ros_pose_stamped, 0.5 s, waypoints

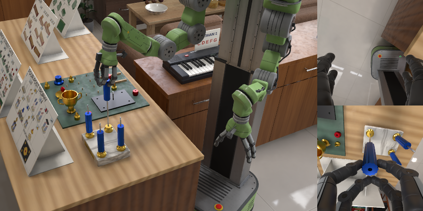R 549 -311 1061, 22 -6 -97, 23 97 0, 21, tips 18 -18 146, 18 18 146, -18 7 146, -18 -3 146. L 383 252 908, 0 0 -100, 0 -100 0, 126, tips 18 74 147, 18 -74 147, -18 -74 147, -18 74 147. Base. Camera 1532 731 1956, -65 -49 -58, -63 78 4
right_pose: {position: {x: 0.5490, y: -0.3106, z: 1.0613}, orientation: {x: 0.112, y: 0.987, z: -0.015, w: 0.114}}
right_gripper: {position: 0.0207}
right_thumb: {thumb_x: 0.0182, thumb_y: -0.0182, thumb_z: 0.1459}
right_index: {index_x: 0.0184, index_y: 0.0184, index_z: 0.1461}
right_middle: {middle_x: -0.0184, middle_y: 0.0072, middle_z: 0.1462}
right_ring: {ring_x: -0.0184, ring_y: -0.0032, ring_z: 0.1461}
left_pose: {position: {x: 0.3834, y: 0.2518, z: 0.9078}, orientation: {x: -1.000, y: 0.000, z: 0.001, w: 0.000}}
left_gripper: {position: 0.1261}
left_thumb: {thumb_x: 0.0184, thumb_y: 0.0740, thumb_z: 0.1466}
left_index: {index_x: 0.0184, index_y: -0.0741, index_z: 0.1465}
left_middle: {middle_x: -0.0184, middle_y: -0.0741, middle_z: 0.1465}
left_ring: {ring_x: -0.0184, ring_y: 0.0741, ring_z: 0.1465}
base: {forward: 0.0000, left: 0.0000, turn_left: 0.000}

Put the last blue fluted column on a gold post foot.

right_pose: {position: {x: 0.5490, y: -0.3099, z: 0.9644}, orientation: {x: 0.113, y: 0.987, z: -0.015, w: 0.114}}
right_gripper: {position: 0.0060}
right_thumb: {thumb_x: 0.0182, thumb_y: -0.0061, thumb_z: 0.1411}
right_index: {index_x: 0.0184, index_y: 0.0003, index_z: 0.1389}
right_middle: {middle_x: -0.0184, middle_y: -0.0109, middle_z: 0.1368}
right_ring: {ring_x: -0.0184, ring_y: 0.0164, ring_z: 0.1355}
left_pose: {position: {x: 0.3835, y: 0.2520, z: 0.9079}, orientation: {x: -1.000, y: 0.000, z: 0.001, w: 0.000}}
